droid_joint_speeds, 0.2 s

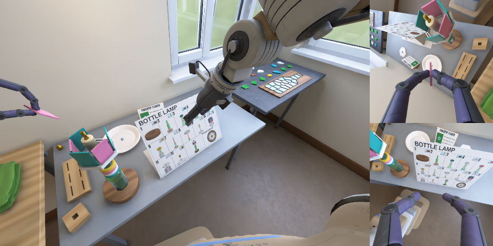R joints 136 33 -106 130 -65 10 -105, 380 -166 391, 38 17 -91, 42 -91 0, 46, tips 0 -31 146, 0 31 147. L joints 122 26 -122 49 -73 55 66, 530 265 421, 13 -48 -87, -54 70 -46, 0, tips 0 7 145, 0 -9 145. Torso joints 506. Base. Head -20 45. Camera 98 -27 678, 66 -24 -71, -34 -94 0

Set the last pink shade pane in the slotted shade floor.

[0.01, 0.00, 0.00, 0.00, 0.00, 0.01, 0.00, 0.64, 0.000, 0.000, 0.000, 0.000, 0.000, 0.000, -0.18, -0.36, 0.14, 0.02, 0.12, 0.28, 1.53, 1.00, 0.000, 0.000, 0.000, 0.000, 0.000, 0.000, -0.004, 0.000, 0.000, 0.00, 0.00, 0.00]
